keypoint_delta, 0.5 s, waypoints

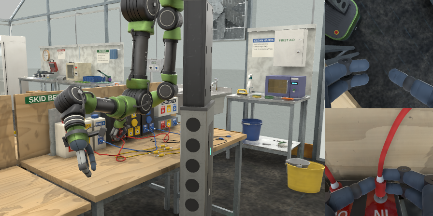R -277 501 1872, -17 97 15, -60 2 -80, 7, tips 0 -12 128, 12 11 130, -12 14 130. L -218 343 884, 26 97 4, 14 0 -99, 27, tips 0 23 130, 12 -22 131, -12 -21 131. Base. Camera 546, 0 16 99, 100 0 0

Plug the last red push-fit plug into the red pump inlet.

R480498515495500495504500507t500514491i500490494m500488494 L500500500501500495499500504t500500500i500500500m500500500 B500500500
